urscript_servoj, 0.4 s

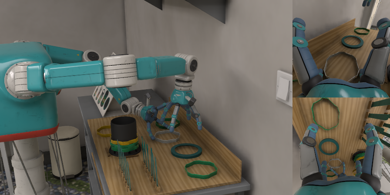R joints 85 62 -83 76 -77 86 79, 531 -347 1002, -8 2 -100, -65 75 7, 126, tips 0 -72 123, 73 0 123, 0 72 124, -73 0 123. L joints 79 20 -114 64 -88 -34 -40, 582 -72 908, 45 -88 -14, -59 -41 69, 126, tips 0 91 111, 91 0 111, 0 -90 112, -90 0 112. Torso joints 473. Base. Camera -2 -1533 1492, 31 91 -29, 94 -34 -4
servoj([1.4801, 1.0826, -1.4421, 1.3277, -1.3371, 1.5075, 1.3795]) # right
rq_move(0) # right
set_thumb([0.000, -0.072, 0.123]) # right
set_index([0.073, 0.000, 0.123]) # right
set_middle([0.000, 0.072, 0.124]) # right
set_ring([-0.073, 0.000, 0.123]) # right
servoj([1.3774, 0.3421, -1.9878, 1.1151, -1.5311, -0.5991, -0.7029]) # left
rq_move(0) # left
set_thumb([0.000, 0.091, 0.111]) # left
set_index([0.091, 0.000, 0.111]) # left
set_middle([0.000, -0.090, 0.112]) # left
set_ring([-0.090, 0.000, 0.112]) # left
set_torso([0.473])
set_base([0.000, 0.000, 0.0000])

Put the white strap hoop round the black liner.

servoj([1.4783, 1.0817, -1.4410, 1.3227, -1.3360, 1.5088, 1.3654]) # right
set_index([0.073, 0.000, 0.122]) # right
set_middle([0.000, 0.071, 0.123]) # right
set_ring([-0.072, 0.000, 0.124]) # right
servoj([1.3721, 0.3115, -1.9928, 1.0677, -1.5467, -0.5994, -0.6726]) # left
set_index([0.090, 0.000, 0.111]) # left
set_middle([0.000, -0.091, 0.111]) # left
set_ring([-0.091, 0.000, 0.111]) # left
set_base([0.000, 0.000, -0.0001])
